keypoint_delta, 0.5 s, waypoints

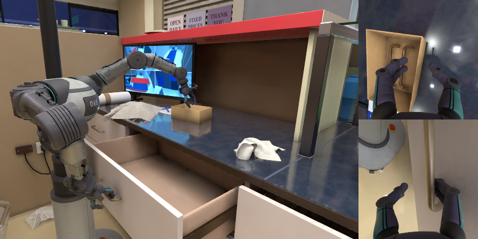R -242 467 684, 25 82 52, 64 -54 55, 30, tips 0 -22 96, 8 19 96, -8 21 97. L 67 214 1167, 37 93 5, -51 25 -82, 32, tips 0 22 96, 8 -21 97, -8 -21 97. Camera 1113, 0 25 97, 100 -2 0

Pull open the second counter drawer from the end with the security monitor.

R503482500502497502497502497t500500500i500496499m500500500 L502517505506498511495503491t500495500i500506500m500506500
